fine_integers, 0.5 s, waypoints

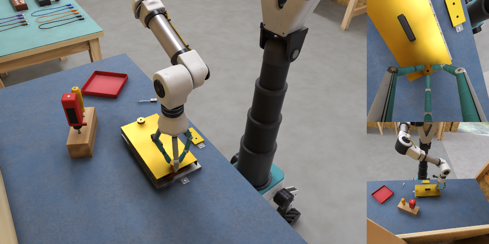R 517 66 71, -1 0 -100, -49 87 1, 21, tips 0 -17 199, 15 9 200, -15 9 199. Base. Camera 885 592 808, -45 -59 -67, -79 61 0
51673,6576,7075,7929,-30355,-74,2147,0,-1702,19882,1456,898,19954,-1456,931,19908,0,0,0

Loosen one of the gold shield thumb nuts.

51727,6597,7237,25054,-18968,-109,692,0,-668,19546,60,-36,19386,-156,195,19443,1,-13,1
